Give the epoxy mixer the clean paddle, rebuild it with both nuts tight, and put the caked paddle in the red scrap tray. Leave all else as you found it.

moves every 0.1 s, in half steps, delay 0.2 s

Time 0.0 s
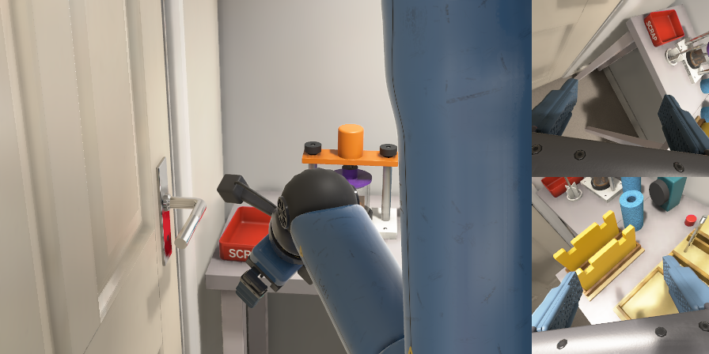C522 R624615535443563553568501573094e642595428 L504625492482568571569457558094e538595375

hold
B501500499
B505501497
B511503493
B517504490
B521505487
B526505484
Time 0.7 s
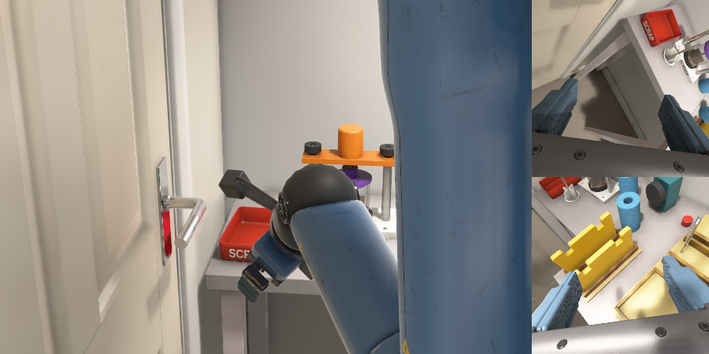C522 R625615538444563554570500572094e642595431 L505624497483567572570457557094e536595380

B529506481
B532507479
B534508478
B537508477
B538508476
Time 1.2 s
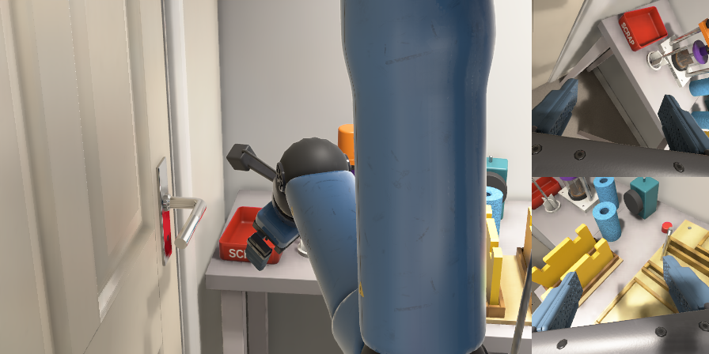C522 R631615551448563558575501566094e639595443 L508625520489568573574457552094e530595400

B538507476
B538507476
B537508477
B535508478
R500498498 B532507480
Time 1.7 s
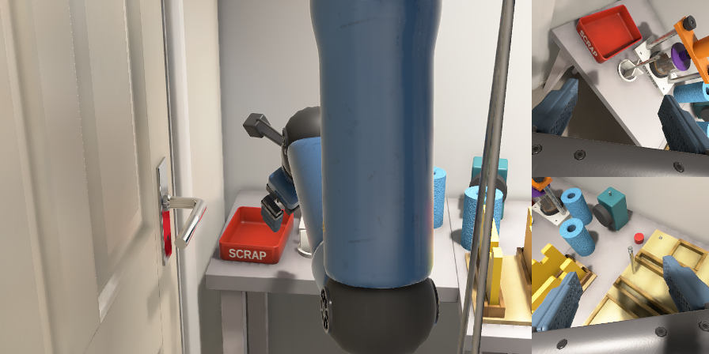C522 R640615568454563562581501559094e638595458 L514625547495568573578457545094e526595425

B529506481
B525505484
B521504487
B516503490
B511503492
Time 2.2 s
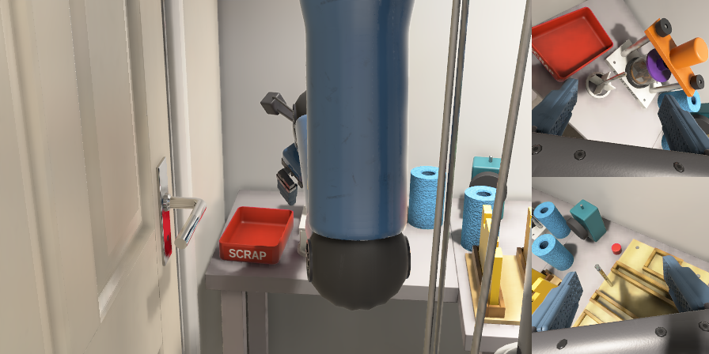C522 R647615579458563565584501554094e638595469 L520625567500568573581457539094e524595444

B505502496
hold
hold
hold
hold
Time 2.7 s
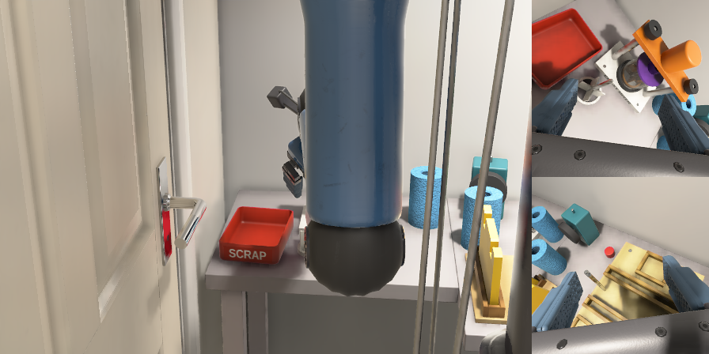C522 R648615580459563566585501553094e638595471 L521625570501568574582457538094e523595448

hold
hold
hold
hold
hold
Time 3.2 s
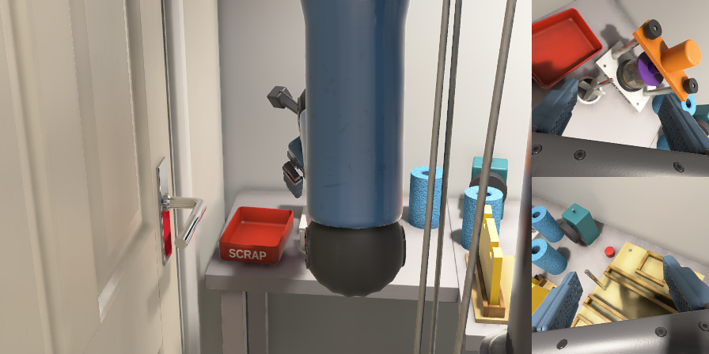C522 R648615581459563566585501553094e638595471 L522625571501568573582457538094e523595448

hold
L507488513497504508460
L516474531491508517460
L524460548486514525460
L529450560482520531500
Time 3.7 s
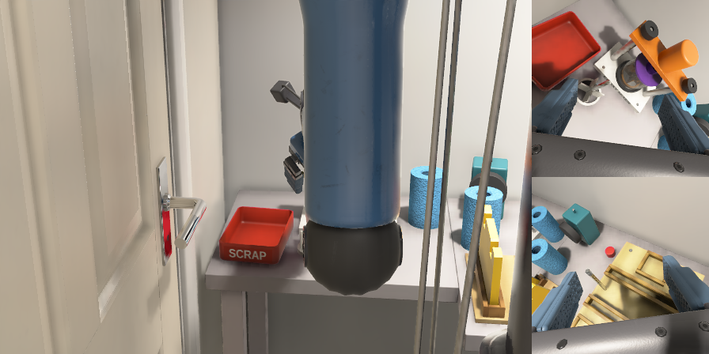C522 R648615580459563566585501553094e638595471 L523622573499570572585463537094e522596453

L533446564481522534460
L533446562481520534470
L526456548484516525500
L518470531487512517500
L509484513
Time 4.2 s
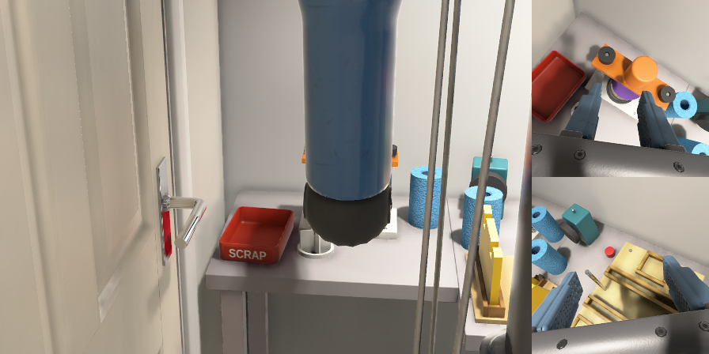C522 R648615580459563566585501552094e638595471 L531609589489579560597495524041e525596483

L502494504498502502500
hold
hold
L510504505492502499500
L525510514480506500500
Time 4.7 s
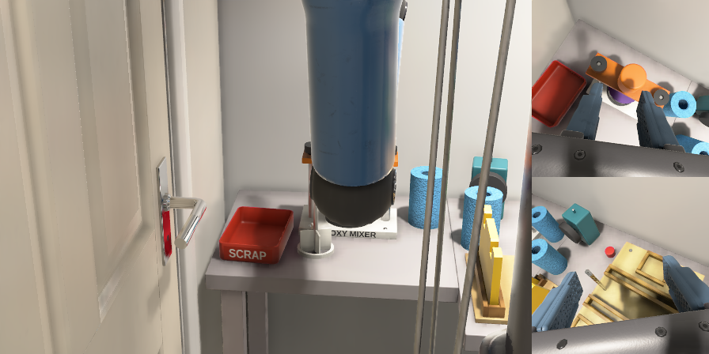C522 R648615580459563566585501553094e638595471 L532607591488581558598500521041e526595487

L540518523470508498500
L548522528460512497500
L553522530456514495500
L552520528457514495500
L544522521461512495500
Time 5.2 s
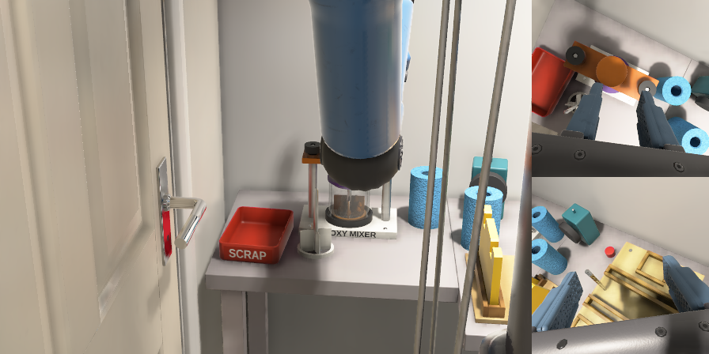C522 R648615580459563566585501552094e638595471 L543612598494595531599503511041e531587508

L531526514465512495500
L518526505471510494500
L508524497480506496500
L502514498490504497500
hold
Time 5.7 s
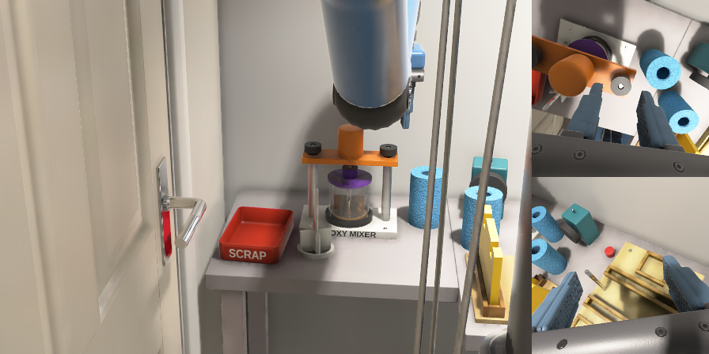C522 R648615580459563566585501552094e638595471 L551619601499600502600501501041e535577523

hold
hold
L500512500
L500526500
L500534498
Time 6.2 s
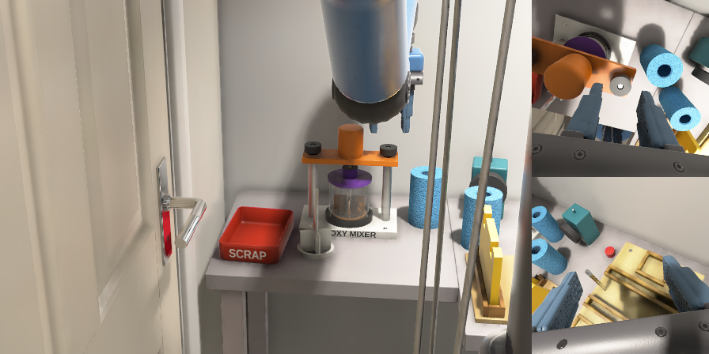C522 R648615580459563566585501553094e638595471 L551620601500600501600500500041e535577524

L500536500
L500532498
L500524498
L500512500500500500500
hold
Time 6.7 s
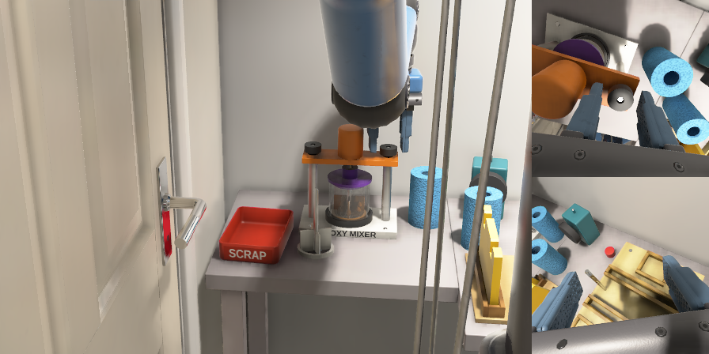C522 R648615580459563566585501553094e638595471 L551629601500600500600500500041e534578523

hold
hold
L500500500500500500460
hold
hold
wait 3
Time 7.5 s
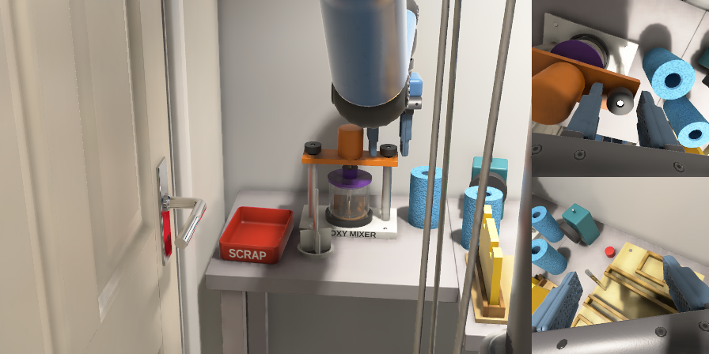C522 R648615580459563566585501553094e638595471 L551630601500600500600500500030e534578523

hold
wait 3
L500500498500454500500
L500500498500406500500
L500498498500390500500
L500498500500390500500
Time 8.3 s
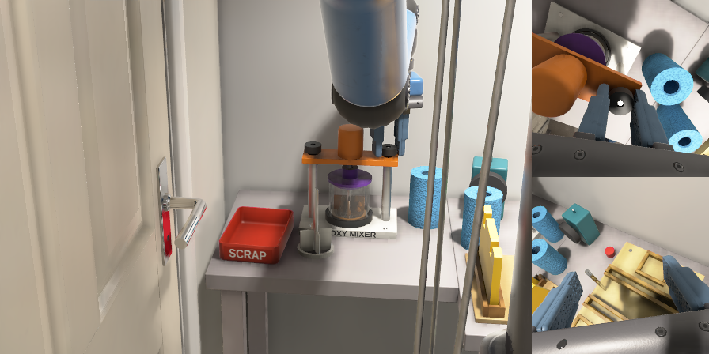C522 R648615580459563566585501553094e638595471 L551630601500600500594500534028e534578523

L500498500500390500500
L500500500500392498500
L500500500500392498500
L502500500500390500500
L502498500500390500500
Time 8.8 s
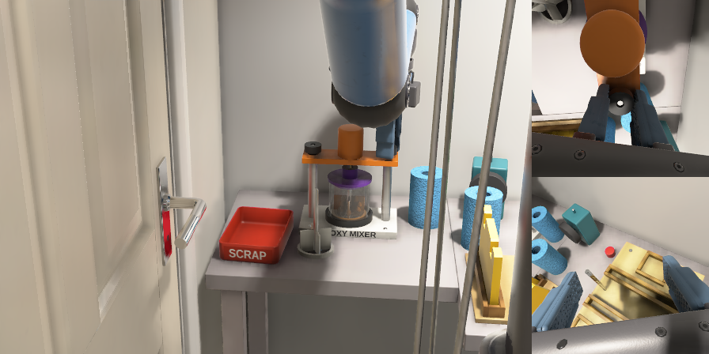C522 R648615580459563566585501553094e638595471 L551630601500600500518500598028e534577523

L502498500500390500500
L500498500500390500500
L500498500500390500500
L500498502500390500500
L500498502500398500500
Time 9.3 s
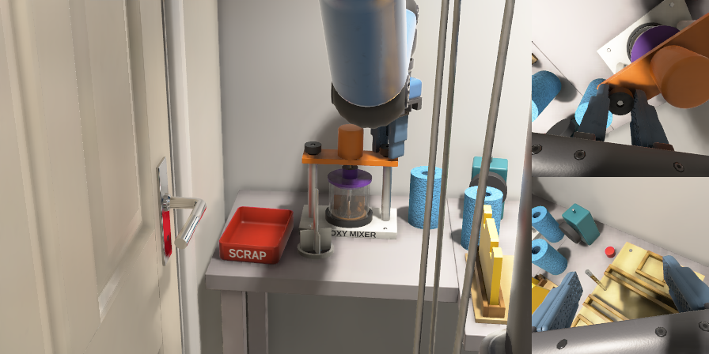C522 R648615580459563566585501553094e638595471 L551630601500600500424500565028e534578523

L500498502502436500500
L500500502502478500500
hold
hold
L500498502500454500500
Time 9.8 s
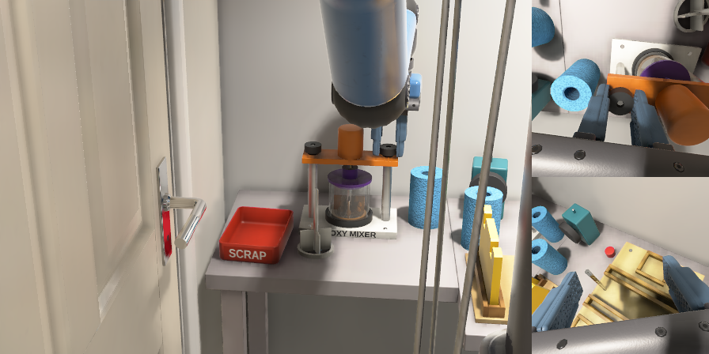C522 R648615580459563566585501553094e638595471 L551630600500600500402500521028e534578523

L500498502500408500500
L500498502500392500500
L500498502500390500500
L500498502500390500500
L500498502500390500500
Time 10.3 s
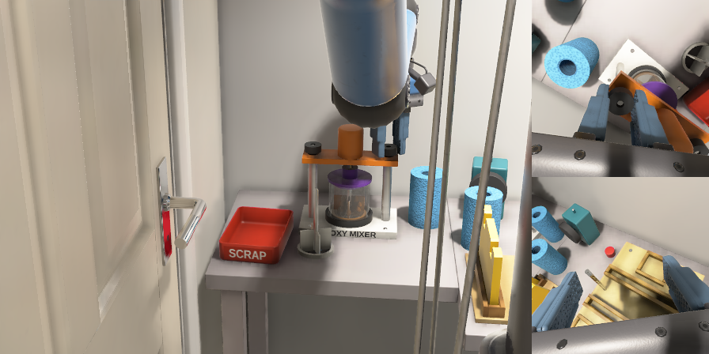C522 R648615580459563566585501553094e638595471 L551629600500600500415500448028e534578523

L498498502500390500500
L498498500500390500500
L498498500500390500500
L498498500500390500500
L498498500500390500500
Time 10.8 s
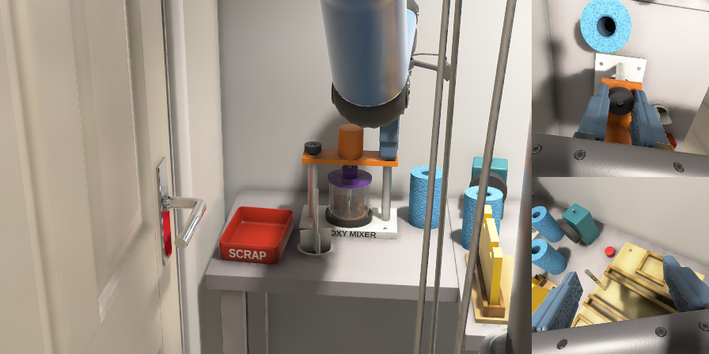C522 R649615580459563566585501552094e638595471 L551629601500600500503500400028e534578523

L498498500500390500500
L500498500500390500500
L500498500500398500500
L500498500500436500500
hold
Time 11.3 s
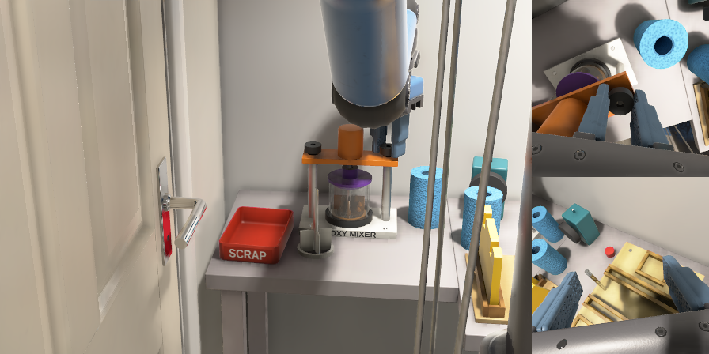C522 R648615580459563566585501553094e638595471 L551629601500600500587500450028e534578523

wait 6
L500498498500500500511
hold
hold
hold
hold
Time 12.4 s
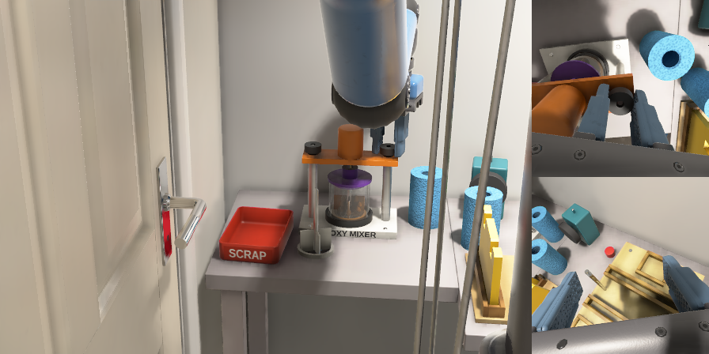C522 R648615580459563566585501553094e638595471 L551629601500600500591500459032e534578523

L500498500
L500498500500524500500
L500500500500570500500
L500502500500600500500
L500500500500608500500
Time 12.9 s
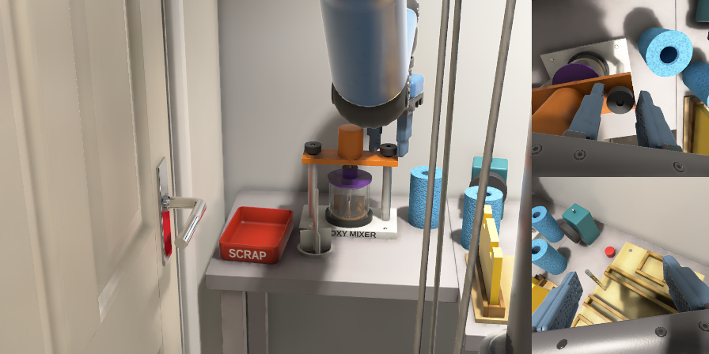C522 R648615580459563566585501553094e638595471 L551629601500600500578500438039e534578523

L500498500500608500500
L500498498500610500500
L500500498500610500500
L500500500500610500500
L500500500500610500500
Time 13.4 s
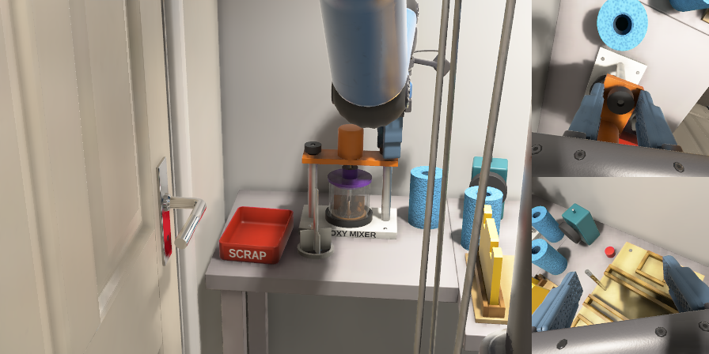C522 R648615580459563566585501553094e638595471 L551629601500600500486500401039e534578523

L500500500500610500500
L500500498500610500500
L500498500500610500500
L498500500500608502500
L498500500500608500500
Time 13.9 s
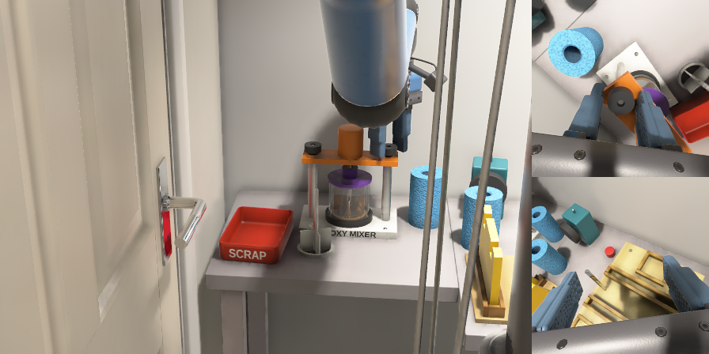C522 R648615580459563566585501553094e638595471 L551629601500600500407500463039e534578523

L500500498500610500500
L500498500500610500500
L500500498500610500500
L500500500500610500500
L500500500500608500500
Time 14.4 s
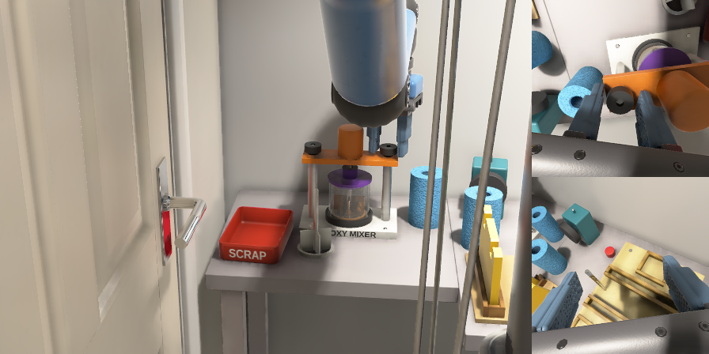C522 R648615580459563566585501553094e638595471 L551629601500600500421500562039e534578523

L500498500500608500500
L500500498500610500500
L500500500502610500500
L500500500502610500500
L500498498500610500500
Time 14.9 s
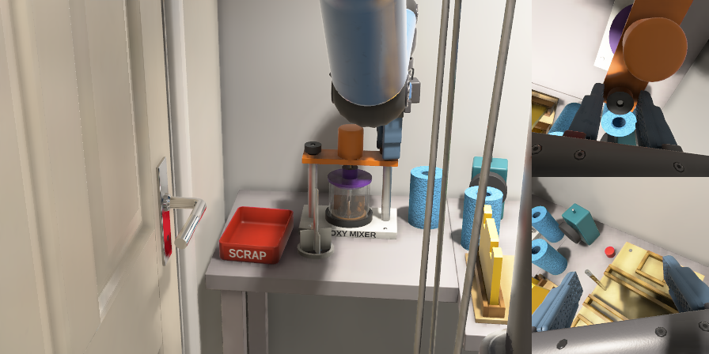C522 R648615580459563566585501553094e638595471 L551629601500600500513500599039e534578523

L500498498500608500500
L500500500500610500500
L500500500500610500500
L500500500500608500500
L500500500502584500500
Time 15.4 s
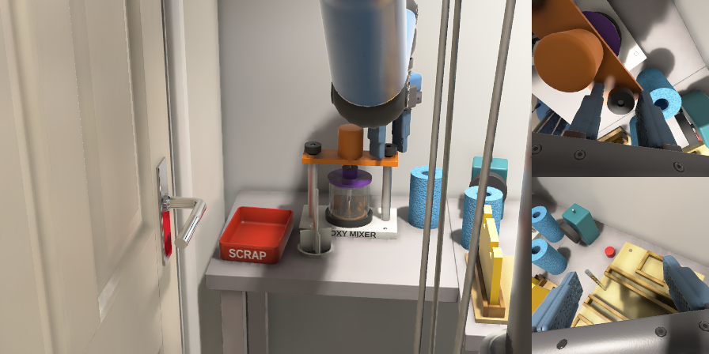C522 R648615580459563566585501553094e638595471 L551629601500600500593500538039e534577523

L500500500502540500500
L500498500500510500500
L500498500
hold
L500500498500500500461
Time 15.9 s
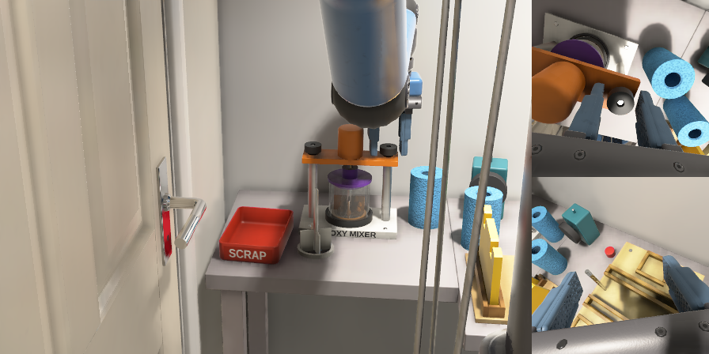C522 R648615580459563566585501553094e638595471 L551629601500600500600500500039e534578523

hold
hold
hold
hold
hold
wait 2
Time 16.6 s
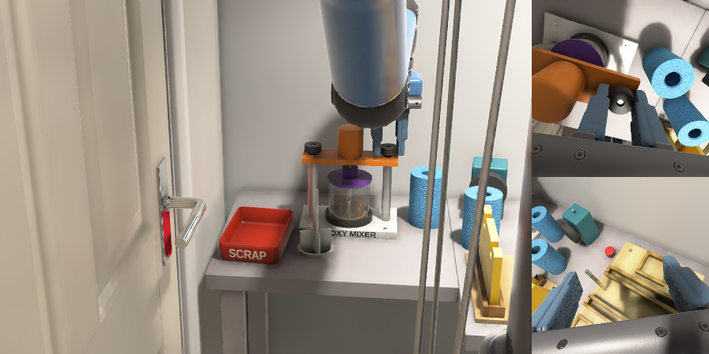C522 R648615580459563566585501553094e638595471 L551629601500600500600500500028e534578523

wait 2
L500500500500454500500
L500498500500406500500
L500498500500392500500
L500498500500390500500
L500498500500390500500
L500498500500390500500
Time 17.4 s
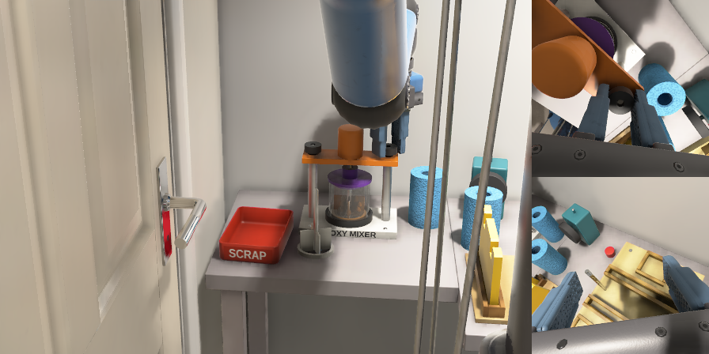C522 R648615580459563566585501553094e638595471 L551629601500600500579500561028e534578523

L500498500500390500500
L500498500500390500500
L500496500500390500500
L500496500500390500500
L500496500500392500500
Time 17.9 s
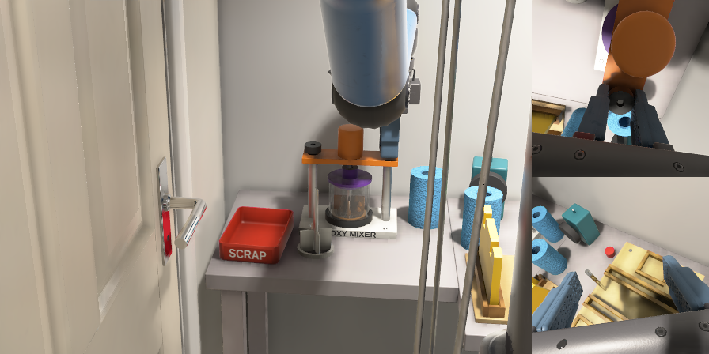C522 R648615580459563566585501553094e638595471 L551629601500600500486500599028e534578523

L500496500500390500500
L500496500500390500500
L500496498500390500500
L500496498500390500500
L500496498500390500500
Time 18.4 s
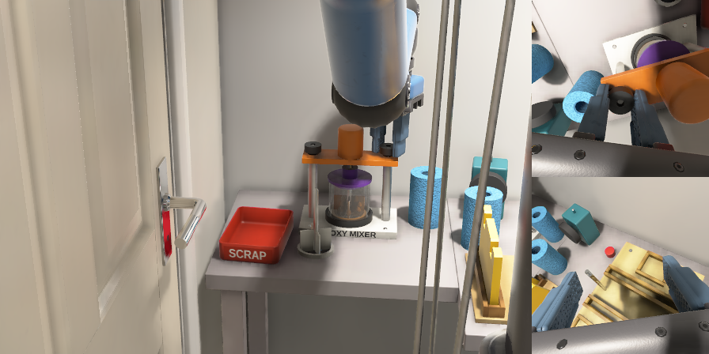C522 R648615580459563566585501553094e638595471 L551629601500600500407500538028e534577523

L500494498502390500500
L500494500502390500500
L500494500500390500500
L500494500500392500500
L500494500500390500500
